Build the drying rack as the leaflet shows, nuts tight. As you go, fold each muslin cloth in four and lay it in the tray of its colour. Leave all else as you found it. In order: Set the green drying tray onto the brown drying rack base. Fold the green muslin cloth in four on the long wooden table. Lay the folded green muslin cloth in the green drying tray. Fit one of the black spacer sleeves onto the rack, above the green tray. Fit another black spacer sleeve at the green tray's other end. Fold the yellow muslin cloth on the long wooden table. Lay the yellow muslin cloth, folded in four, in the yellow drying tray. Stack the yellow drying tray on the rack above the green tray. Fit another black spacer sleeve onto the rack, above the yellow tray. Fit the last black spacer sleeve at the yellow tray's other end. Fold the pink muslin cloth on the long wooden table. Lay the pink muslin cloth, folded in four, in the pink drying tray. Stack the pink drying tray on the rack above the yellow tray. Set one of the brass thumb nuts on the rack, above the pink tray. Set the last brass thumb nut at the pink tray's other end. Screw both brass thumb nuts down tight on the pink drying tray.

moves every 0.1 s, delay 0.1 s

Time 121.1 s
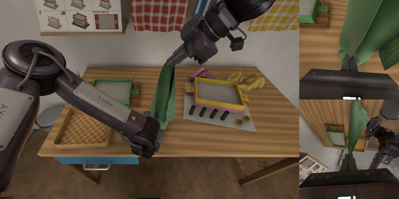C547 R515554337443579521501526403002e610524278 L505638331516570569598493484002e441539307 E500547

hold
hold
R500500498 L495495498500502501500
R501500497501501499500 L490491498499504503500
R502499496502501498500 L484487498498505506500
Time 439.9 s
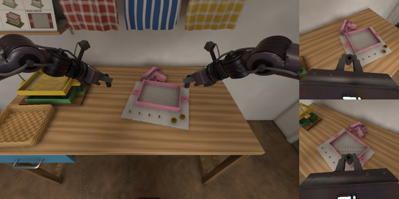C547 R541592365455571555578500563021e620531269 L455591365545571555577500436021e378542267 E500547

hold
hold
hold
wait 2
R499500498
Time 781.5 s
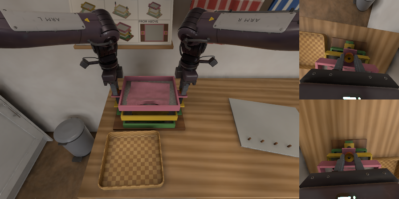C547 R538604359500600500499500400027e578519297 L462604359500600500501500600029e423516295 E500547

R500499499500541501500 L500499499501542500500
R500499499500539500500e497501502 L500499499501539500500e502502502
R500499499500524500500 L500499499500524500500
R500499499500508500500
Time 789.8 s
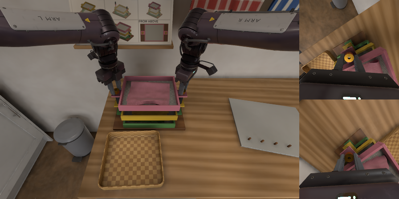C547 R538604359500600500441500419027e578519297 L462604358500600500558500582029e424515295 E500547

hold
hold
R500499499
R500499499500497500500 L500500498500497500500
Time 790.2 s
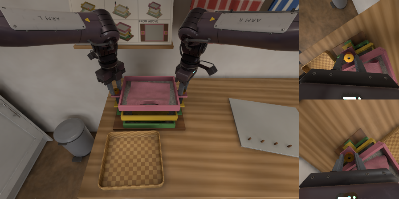C547 R538604359500600501442501419033e579519296 L462604358500600500558500582033e424515294 E500547

R500499498500482500500 L500500498500483500500
R500499498500467500500 L499500499500467500500
R500499499500460500500e491491499 L499499499500460500500
R499500499500459500500 L499499498500459500500
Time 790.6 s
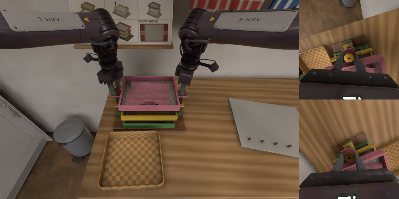C547 R538604359500600500472500404033e578518296 L462604359500600500528500596033e423517295 E500547

R500499498500459500500 L500500498500459500500e500508504
R500500498500459500500e495500501 L500500499500459500500e503504502
R500499499501459500500e497503503 L500499499500459500500
R501500499501461500500e498504503 L500499498500461500500e504500502
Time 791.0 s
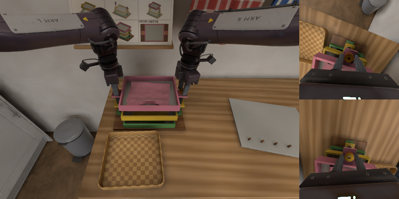C547 R538604359500600500534500406033e576514295 L462604359500600500466500594033e421519296 E500547

R500499498500476500500 L500500498500476500500
R500499498500492500500 L500499498500492500500
hold
R500499499500500500484 L500499499500500500484
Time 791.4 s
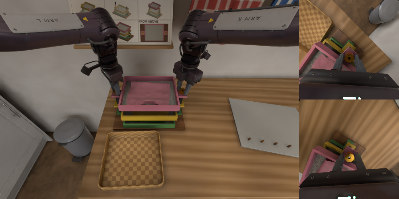C547 R537604359499600500560501420033e576514295 L462604358500600500440500580033e421519296 E500547

hold
hold
hold
hold
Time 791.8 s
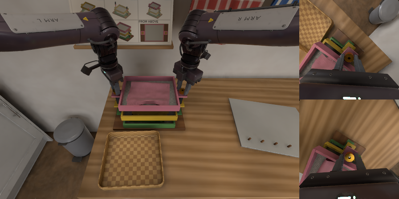C547 R538604359500600500560500420030e576514295 L462604358500600500440500580028e421519296 E500547

hold
R500500499501503500500 L500500498500503500500
R500500499501518500500 L500500498500518500500
R500500499500533500500 L500500499500533500500e508493499
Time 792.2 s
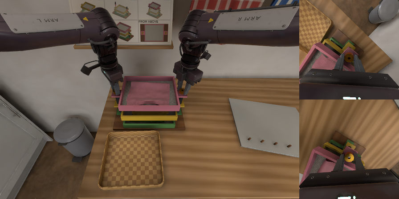C547 R538604359500600501555501417029e576515295 L462604358500600500445500583028e421519296 E500547

R500500499500540500500 L501499499500540500500
R500500499500542501500 L501499499500541500500
R499500499500541501500 L501499499500541500500
R499500499500541501500e497503503 L500499499500541500500e504499501
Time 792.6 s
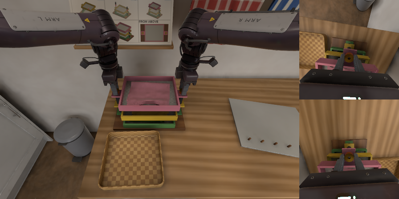C547 R538604359500600501506500400029e578518297 L462604359500600500493500600027e423516295 E500547

R499500499500542500500 L500499499501541500500
R499499499500539500500e496503502 L500499499501539500500e502503502
R500499499500524501500 L501499499500524500500
L501499499500508500500
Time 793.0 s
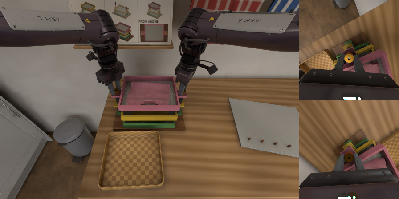C547 R537604359500600500445500417030e578519297 L462604358500600500555500583027e424514294 E500547

R501499499500502500500
hold
R500500499500500500510 L500499498500501500510
R500500499500500500504 L500499498500501500506
hold
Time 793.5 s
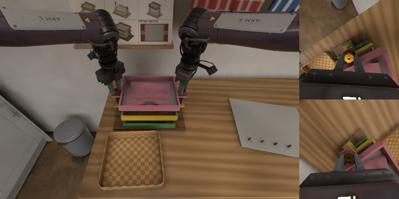C547 R538604359500600500442500419029e579520297 L462604358500600500558500582027e424515295 E500547

hold
R501500499501497500500 L500499499500497500500
R501499499501483500500 L500500499500483500500
R500499498500467500500e492492499 L500500499500467500500
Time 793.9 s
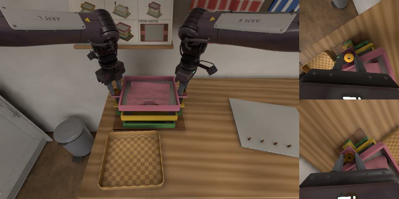C547 R538604359500600501446501416033e579519297 L462604358500600500554500584033e424515294 E500547

R499499498500460500500 L499500498500460500500
R499499498500459499500 L499499498500459500500
R500499498500459499500 L500500499500459500500
R501499499500459500500 L500500499500459500500e503502502
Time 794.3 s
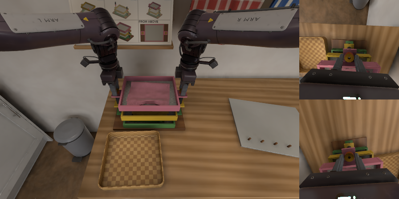C547 R537604359500600500503500400033e577516296 L462604358500600500497500600033e422519296 E500547

R500499499500459500500e496500501 L500500498500458500500
R500499498501462500500e500506503 L500498498500462500500e503502502
R501500498500476500500 L500499499500476500500
L500499499
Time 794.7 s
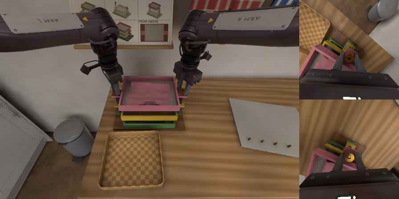C547 R538604359500600501557501418033e576515295 L462604358500600500443500582033e421519296 E500547

R500499499500499500500
R499499499500500500484 L500500498500500500484
hold
hold
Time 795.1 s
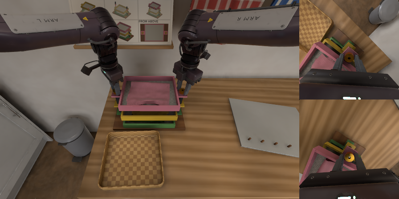C547 R537604359500600500560500420033e576515295 L462604358500600500440500580033e421520296 E500547

hold
L500499499
hold
R500499499501502500500 L500499499500503500500
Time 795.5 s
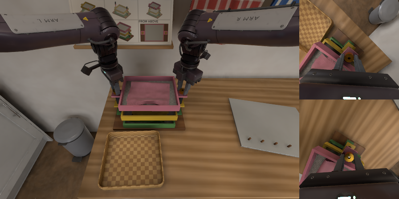C547 R538604359500600500559500419027e576515295 L462604358500600500440500580029e421520296 E500547

R500499499501514500500 L500499499500515500500
R500499499500525501500 L500499498500525500500
R500499499500520501500 L500499498500519500500
hold
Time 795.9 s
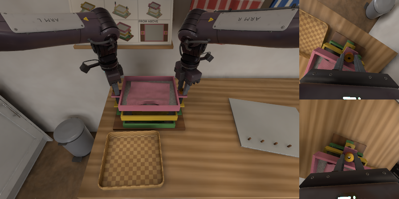C547 R538604359500600500540500408027e577516296 L462604358500600500460500592029e421519296 E500547

hold
R500499499500509500500 L500499499500508500500e505497500
R500499499500516500500 L500499499500515500500
R500499499500518500500 L500499499501517500500
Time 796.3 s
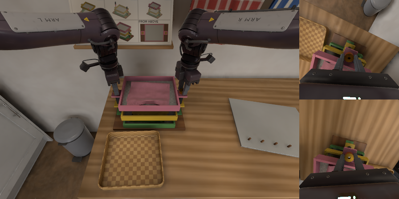C547 R538604359500600500530500405027e578517296 L462604358500600500471500596028e422518296 E500547

R500499499501517500500 L499499498501516500500
R499499499501511500500 L499499498500509500500
hold
L499499499500501500500
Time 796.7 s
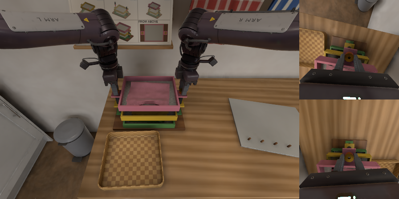C547 R538604359500600501512501401029e578518296 L462604358501600500488500599027e422517295 E500547

R499500499500501500500
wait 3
R499500499500501500500 L499499499500502500500
R499500499500507500500 L498499499500507500500
R499500499500513500500 L498499499500513500500
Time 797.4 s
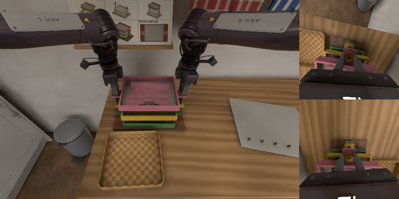C547 R538604359500600500511500401029e578519297 L462604359501600500489500599027e422517295 E500547

R499499499500515500500 L498499499500516500500
R500499499500516500500 L498499499500516501500
R500499499500516500500e497500501 L499499499501517501500
R499500499501515500500e495496500 L499499499501516500500
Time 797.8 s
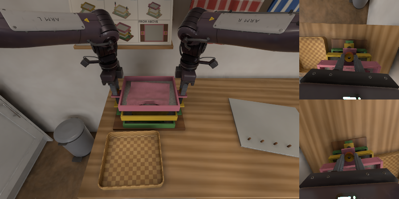C547 R538604359500600500490500400030e578520297 L462604358501600500508500600027e423516295 E500547

R499499499501509500500 L499499499500510500500
L499500499500504500500
hold
hold
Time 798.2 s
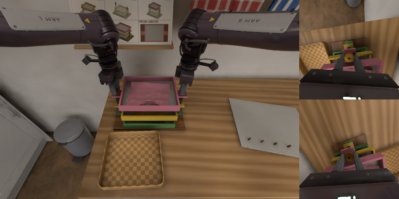C547 R538604359500600501476501403029e578519297 L462604358501600500522500597029e424515295 E500547

R500499499500507500500 L500500499500508500500
R500499499500514500500 L500500499500515500500e503503502
R500499499500517500500 L500499499501517500500
R500500499500517500500e496500501 L500499499501517500500
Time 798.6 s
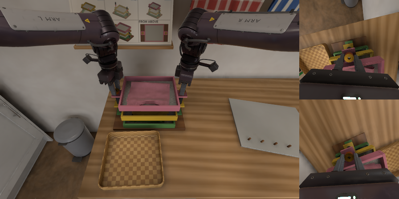C547 R537604359500600500466500406029e579519297 L462604358501600500533500594029e424515295 E500547

R500500499500516500500 L500499499500518500500
R500500499500515500500e496499501 L500499499500517500500e504502503
R501500499500511500500 L500499499500510500500
hold
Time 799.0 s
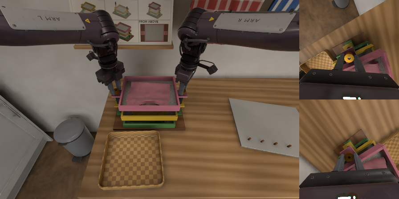C547 R537604359500600500445500416028e578519297 L462604358500600500556500583029e424514294 E500547

hold
L500500499501500500510
L500500499501500500504
hold
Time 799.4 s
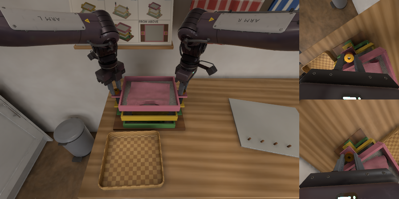C547 R538604359500600500442500418028e578519297 L462604359501600500558499581029e424514294 E500547

hold
L501499498500497500500
L501499498500483500500
L500499499500468500500
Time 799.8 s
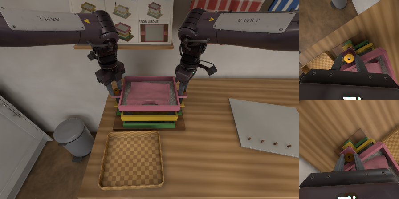C547 R538604359500600500442500418028e578519297 L462604358501600500557499582038e424514294 E500547

L500499499499461500500
L500500499499463500500
L500500499500477500500
L500500498500492500500
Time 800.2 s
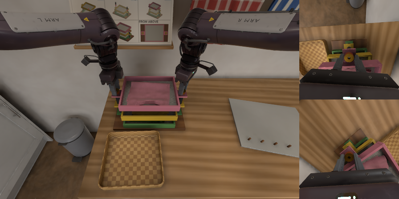C547 R538604359500600500442500418028e578519297 L462604359501600500514500599033e422518296 E500547

hold
L501499499500500500467
hold
hold
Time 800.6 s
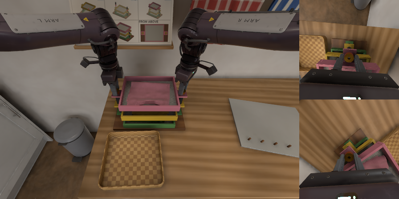C547 R538604359500600500442500418028e578519297 L462604359501600500501500600033e422519296 E500547

hold
hold
hold
L500499499501501500500
L500499499501508500500
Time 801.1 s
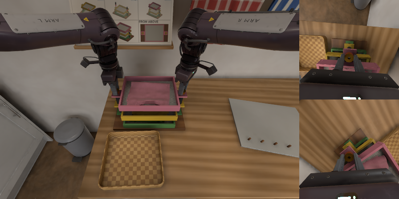C547 R538604359500600500442500418028e578519297 L462604359501600500501500600027e422519296 E500547

L500499499500513500500
L500499499500511500500
hold
hold
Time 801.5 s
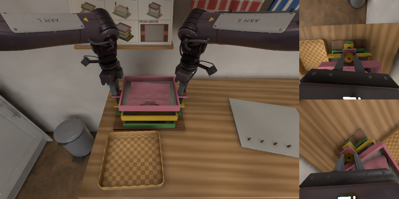C547 R538604359500600500442500418028e578519297 L462604359501600500513500599028e422518296 E500547

R500499499501501500510 L500499499500501500510
R500499499501501500505 L500499499500501500505
hold
R500499499500500500500
